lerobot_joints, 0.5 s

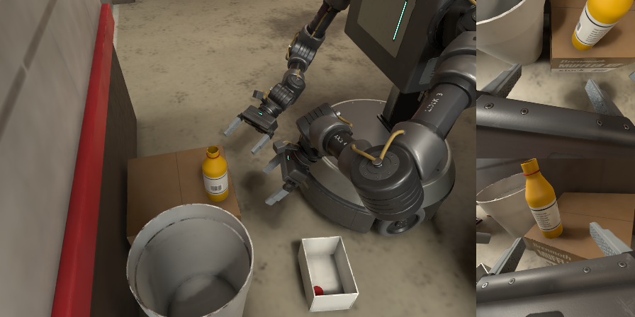R joints 17 20 -65 104 21 -31 -158, 515 7 357, 79 53 -31, 56 -83 0, 110. L joints 70 38 -103 125 -62 -64 -30, 478 205 365, 61 -8 -79, -21 -98 -6, 110. Torso joints 284. Camera 675 772 1093, -13 -68 -72, -98 21 -2
{"right_j1.pos": 16.7, "right_j2.pos": 20.1, "right_j3.pos": -64.5, "right_j4.pos": 104.1, "right_j5.pos": 21.3, "right_j6.pos": -31.3, "right_j7.pos": -158.1, "right_grip.pos": 100, "left_j1.pos": 69.6, "left_j2.pos": 38.3, "left_j3.pos": -102.8, "left_j4.pos": 125.4, "left_j5.pos": -62.2, "left_j6.pos": -63.9, "left_j7.pos": -29.5, "left_grip.pos": 100, "t1.pos": 284.0}

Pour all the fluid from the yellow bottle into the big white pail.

{"right_j1.pos": 16.7, "right_j2.pos": 20.1, "right_j3.pos": -64.5, "right_j4.pos": 104.1, "right_j5.pos": 21.3, "right_j6.pos": -31.3, "right_j7.pos": -158.1, "right_grip.pos": 100, "left_j1.pos": 71.0, "left_j2.pos": 34.4, "left_j3.pos": -100.3, "left_j4.pos": 118.1, "left_j5.pos": -37.3, "left_j6.pos": -64.4, "left_j7.pos": -53.9, "left_grip.pos": 100, "t1.pos": 284.2}
